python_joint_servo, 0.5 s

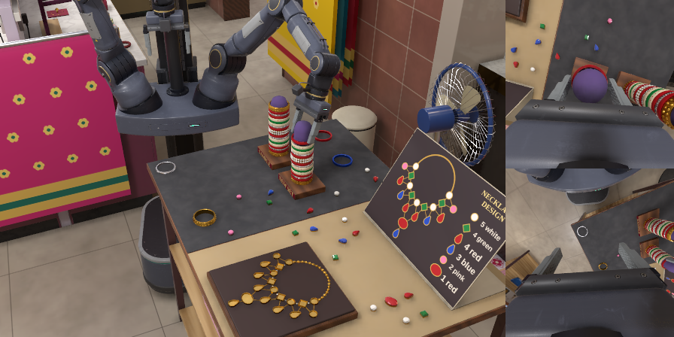R joints -35 18 24 81 -18 99 59, 309 10 402, 0 0 -100, 0 100 0, 110. L joints 34 31 16 69 -8 71 98, 536 404 196, 16 -30 -94, -88 -48 0, 70. Torso joints 522. Base. Camera 1977 131 1093, -82 7 -57, 10 100 -2
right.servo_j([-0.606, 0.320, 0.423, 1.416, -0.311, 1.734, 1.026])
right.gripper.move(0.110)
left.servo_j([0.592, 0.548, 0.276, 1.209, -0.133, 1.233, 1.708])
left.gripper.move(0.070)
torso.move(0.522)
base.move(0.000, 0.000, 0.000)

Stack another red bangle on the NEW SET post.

left.servo_j([0.602, 0.554, 0.275, 1.224, -0.127, 1.208, 1.695])
left.gripper.move(0.087)
